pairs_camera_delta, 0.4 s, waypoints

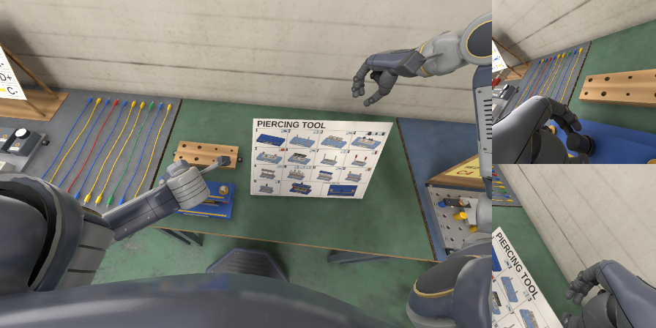R 284 -163 505, 0 47 88, -37 -82 44, 17, tips 15 31 125, 23 63 125, 6 63 125, -10 40 66, -21 39 60. L -172 57 656, 0 47 88, 60 70 -37, 32, tips 15 -23 124, 24 -70 125, 6 -70 126, -10 -40 65, -22 -40 58. Base. Head 8 62. Camera 764, 0 -47 -88

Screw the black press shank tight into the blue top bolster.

R: position x=-1 y=+0 z=+0 rotation rx=+0.0 ry=+0.0 rz=+0.0 grip=+1 thumb thumb_x=+0 thumb_y=+0 thumb_z=+0 index index_x=+0 index_y=-1 index_z=+0 middle middle_x=+0 middle_y=+0 middle_z=+0 ring ring_x=+0 ring_y=+0 ring_z=+0 little little_x=+0 little_y=+0 little_z=+0 | L: position x=+0 y=+0 z=+0 rotation rx=-0.1 ry=+0.5 rz=+0.8 grip=-5 thumb thumb_x=+0 thumb_y=-4 thumb_z=+0 index index_x=+0 index_y=+5 index_z=+0 middle middle_x=+0 middle_y=+5 middle_z=+0 ring ring_x=+0 ring_y=+0 ring_z=+1 little little_x=+1 little_y=+1 little_z=+2
